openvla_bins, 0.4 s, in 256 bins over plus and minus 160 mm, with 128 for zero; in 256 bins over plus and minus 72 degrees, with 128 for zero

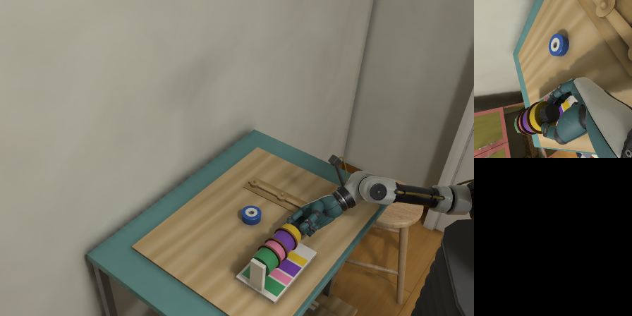R 154 183 1263, -61 48 -63, -58 27 77, 36, tips 15 21 124, 24 72 126, 6 72 125, -10 40 63, -21 39 58. Base. Camera 1021, 2 -78 -62

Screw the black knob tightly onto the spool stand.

128 128 128 140 118 140 66 128 134 127 128 123 128 128 124 128 128 128 129 128 128 129 128 128 128
